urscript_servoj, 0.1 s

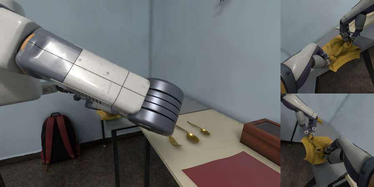R joints 60 39 -105 127 -14 -53 88, 410 24 824, 27 34 -90, 72 54 42, 0, tips 16 37 125, 22 52 126, 2 52 126, -13 46 122, -28 49 110. L joints -21 38 -16 137 10 -40 26, 401 150 823, 36 -24 -90, -85 31 -42, 0, tips 14 -44 124, 19 -56 127, 5 -49 126, -13 -47 122, -28 -49 109. Torso joints 670. Camera 119 -618 1142, 57 76 -31, 80 -60 0
servoj([1.0405, 0.6768, -1.8356, 2.2205, -0.2363, -0.9180, 1.5413]) # right
rq_move(255) # right
set_thumb([0.016, 0.037, 0.125]) # right
set_index([0.022, 0.052, 0.126]) # right
set_middle([0.002, 0.052, 0.126]) # right
set_ring([-0.013, 0.046, 0.122]) # right
set_little([-0.028, 0.049, 0.110]) # right
servoj([-0.3675, 0.6651, -0.2872, 2.3866, 0.1759, -0.7035, 0.4451]) # left
rq_move(255) # left
set_thumb([0.014, -0.044, 0.124]) # left
set_index([0.019, -0.056, 0.127]) # left
set_middle([0.005, -0.049, 0.126]) # left
set_ring([-0.013, -0.047, 0.122]) # left
set_little([-0.028, -0.049, 0.109]) # left
set_torso([0.670])

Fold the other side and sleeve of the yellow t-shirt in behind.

servoj([1.0334, 0.6755, -1.8363, 2.2236, -0.2433, -0.9237, 1.5409]) # right
set_thumb([0.018, 0.069, 0.110]) # right
set_index([0.019, 0.033, 0.118]) # right
set_middle([0.004, 0.042, 0.121]) # right
servoj([-0.3716, 0.6637, -0.2875, 2.3838, 0.1729, -0.6975, 0.4440]) # left
rq_move(254) # left
set_thumb([0.018, -0.073, 0.110]) # left
set_index([0.020, -0.035, 0.118]) # left
set_middle([0.005, -0.039, 0.121]) # left
set_ring([-0.012, -0.048, 0.122]) # left
set_little([-0.028, -0.048, 0.109]) # left
